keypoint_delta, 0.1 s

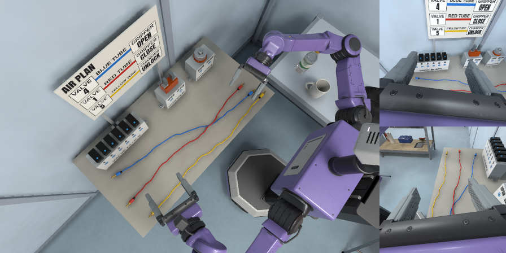R 216 873 376, -51 42 -75, -85 -13 51, 94. L -70 704 -3, -56 35 75, 82 11 56, 94. Base. Camera 1188, 0 97 25, 100 0 0

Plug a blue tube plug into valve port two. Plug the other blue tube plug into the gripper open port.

R494502499502500500501501500 L495503499501499500501500500 B524501547
